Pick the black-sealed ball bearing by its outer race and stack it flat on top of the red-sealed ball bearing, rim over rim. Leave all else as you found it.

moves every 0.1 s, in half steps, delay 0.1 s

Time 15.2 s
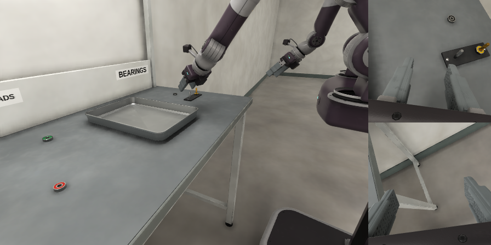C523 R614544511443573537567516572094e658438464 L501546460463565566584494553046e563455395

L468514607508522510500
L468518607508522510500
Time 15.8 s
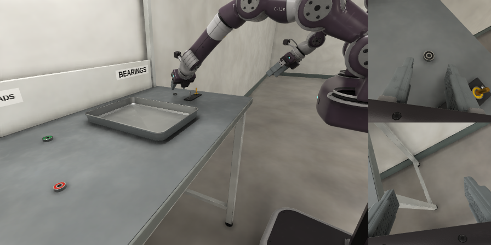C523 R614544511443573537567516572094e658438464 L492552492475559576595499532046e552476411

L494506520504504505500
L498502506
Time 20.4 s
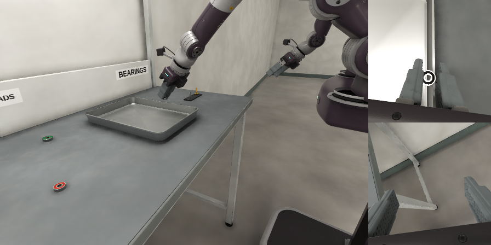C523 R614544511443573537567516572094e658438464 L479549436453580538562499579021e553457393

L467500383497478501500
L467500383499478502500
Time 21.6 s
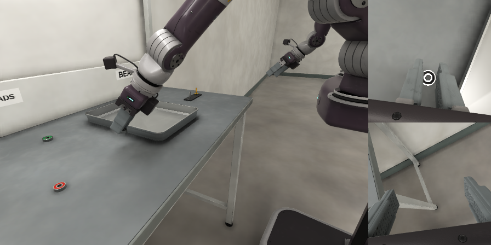C523 R614544511443573537567516572094e658438464 L456551365442580513521499598021e544461361

L465508389499478502500
L465510391499480502500
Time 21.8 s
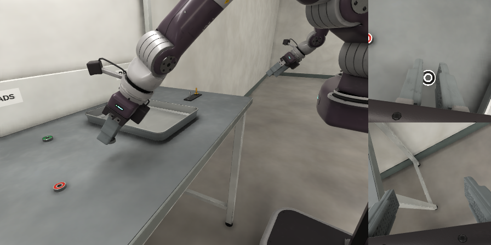C523 R614544511443573537567516572094e658438464 L452552353441580509513499599021e542465356

L467514400499480502500
L470516416499482502500
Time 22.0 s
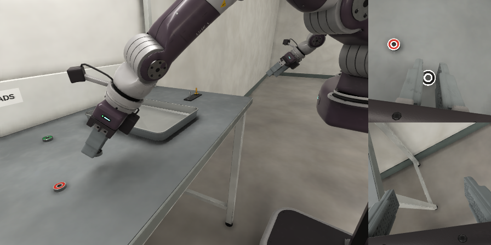C523 R614544511443573537567516572094e658438464 L449553341441580505506499600021e540470351

L478514444499488502500
L487510469499492502500
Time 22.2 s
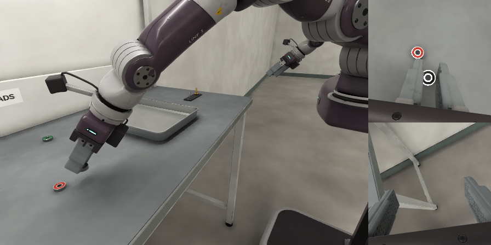C523 R614543511443573537567516572094e658438464 L445556332441580501500499600021e538475347

L495506489
hold
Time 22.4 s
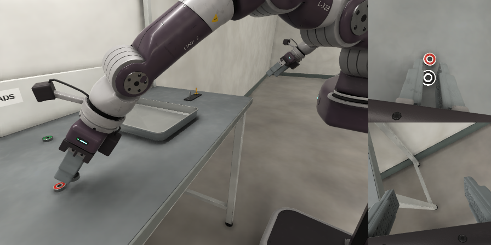C523 R614543511443573537567516572094e658438464 L443557328440580499497499600021e537479346

hold
L502496501
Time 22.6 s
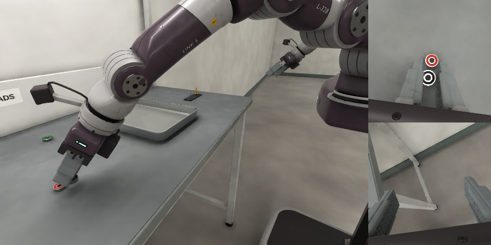C523 R614544511443573537567516572094e658438464 L443557327440580498496499600021e537479346

hold
L494498501
L486500503
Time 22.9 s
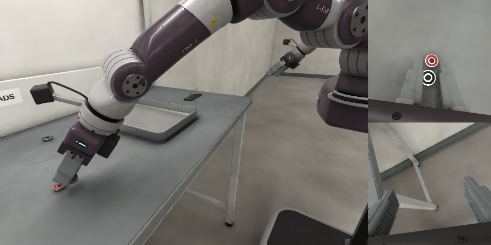C523 R614543511443573537567516572094e658438464 L443557327440580498496499600021e537479346

L478504504
L473506504
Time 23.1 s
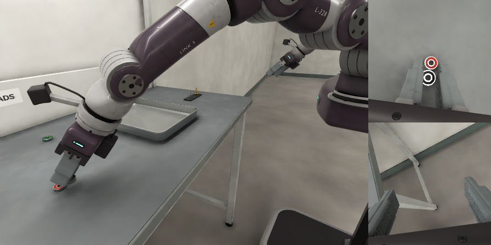C523 R614543511443573537567516572094e658438464 L442558328440580498496499600021e536481346

L476508503
L483508503
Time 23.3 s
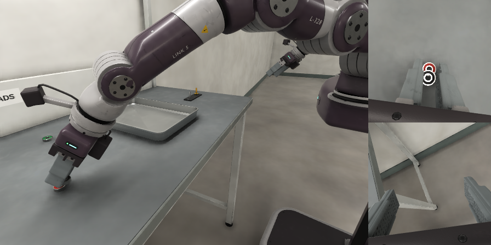C523 R614543511443573537567516572094e658438464 L439559328441581498496499600021e534486346

L492506502
L497502501
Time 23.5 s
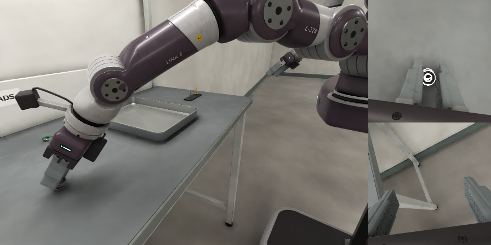C523 R614544511443573537567516572094e658438464 L436560328441580498496499600021e533489346

hold
L503498499
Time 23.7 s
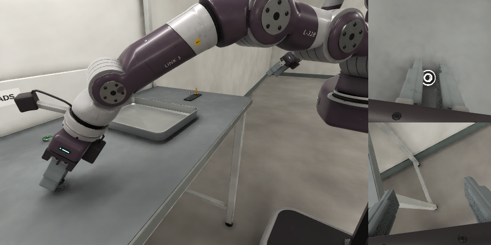C523 R614544511443573537567516572094e658438464 L436561328440580498496499600021e533491346

hold
hold
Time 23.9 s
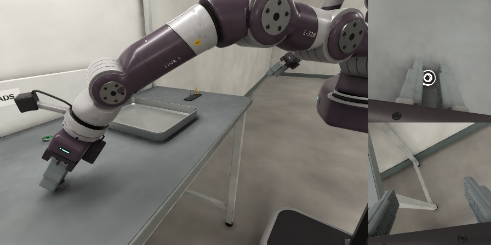C523 R614544511443573537567516572094e658438464 L436561328440580498496499600021e533491346

L502498501500500500525
hold
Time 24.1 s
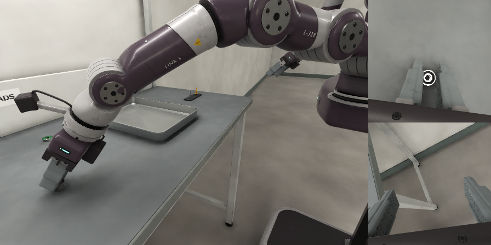C523 R614544511443573537567516572094e658438464 L436561328440580498496499600021e533491346

hold
L503496499
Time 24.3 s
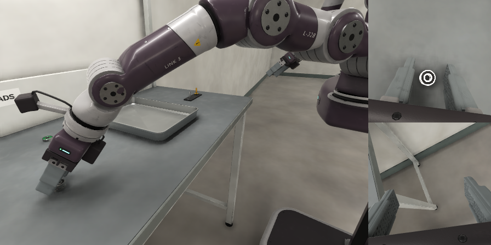C523 R614544511443573537567516572094e658438464 L436561328440580498496499600046e533491346

hold
L507488500
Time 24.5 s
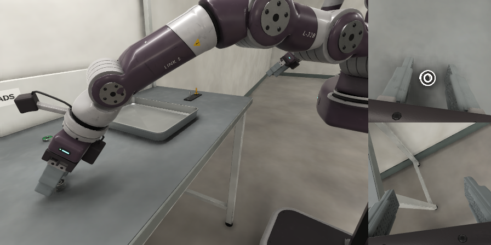C523 R614544511443573537567516572094e658438464 L436561328440580498496499600046e533491346

L510478500
L521460502
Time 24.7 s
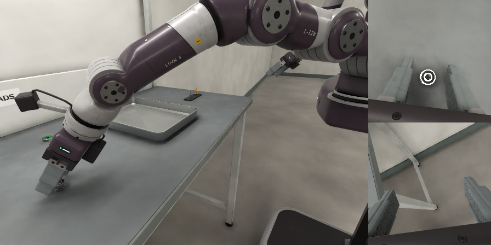C523 R614544511443573537567516572094e658438464 L436560328440580498496499600046e533490346

L532440503500500500540
L545428502500500500540
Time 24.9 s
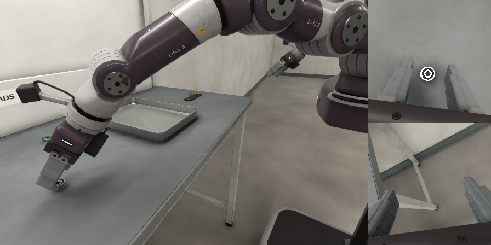C523 R614544511443573537567516572094e658438464 L438556328440580498496499600052e534486347

L552424502500500500527
L554430503
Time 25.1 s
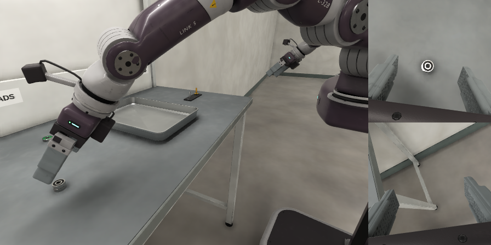C523 R614544511443573537567516572094e658438464 L443548328440580498496500600094e538476347

L551438503
L542454502
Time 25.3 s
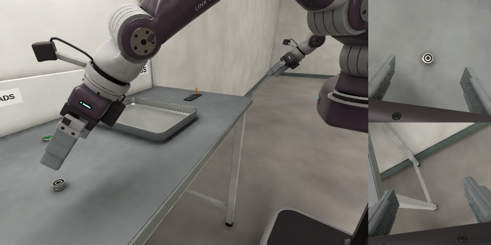C523 R614544511443573537567516572094e658438464 L448541329439579498496500600094e542467348

L529470500
L516484501
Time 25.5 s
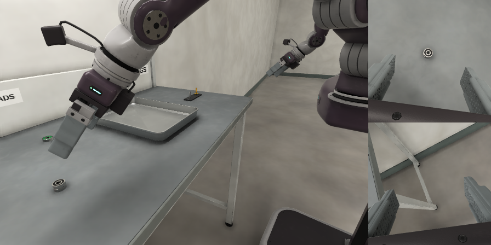C523 R614544511443573537567516572094e658438464 L452537329439580498496500600094e546461348

hold
hold
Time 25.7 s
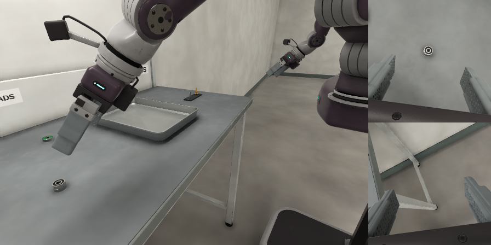C523 R614543511443573537567516572094e658438464 L453536329440580498496499600094e547460348

hold
L503496499
hold
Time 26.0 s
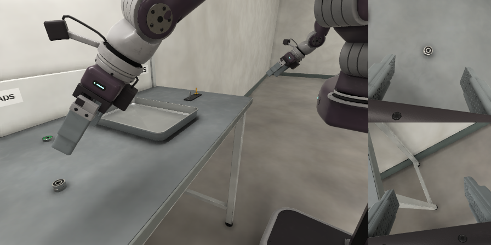C523 R614544511443573537567516572094e658438464 L453536329440580498496499600094e547459348

L504494501
hold
hold
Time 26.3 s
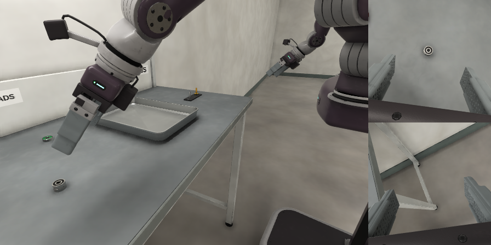C523 R614544511443573537567516572094e658438464 L453536329440580498496499600094e547459348

hold
hold
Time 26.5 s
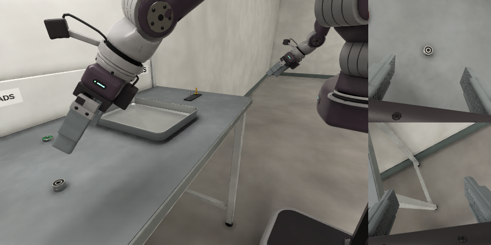C523 R614544511443573537567516572094e658438464 L453536329440580498496499600094e547459348

hold
hold
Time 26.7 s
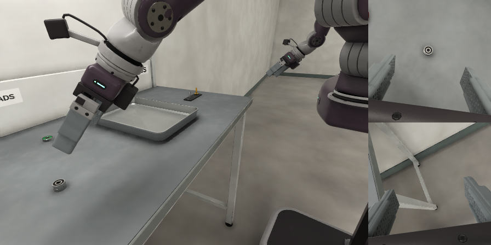C523 R614544511443573537567516572094e658438464 L453536329440580498496499600094e547459348

hold
hold
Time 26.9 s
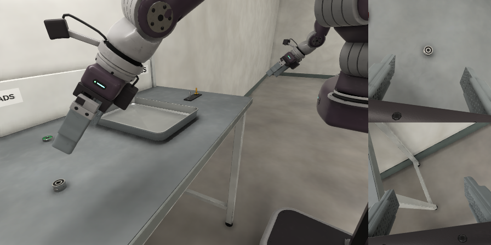C523 R614544511443573537567516572094e658438464 L453536329440580498496499600094e547459348

hold
hold
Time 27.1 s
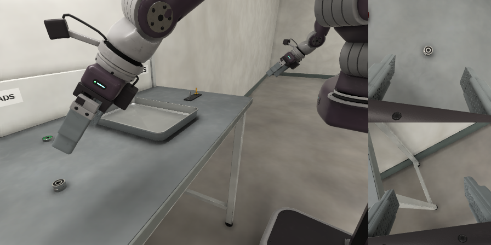C523 R614544511443573537567516572094e658438464 L453536329440580498496499600094e547459348

done
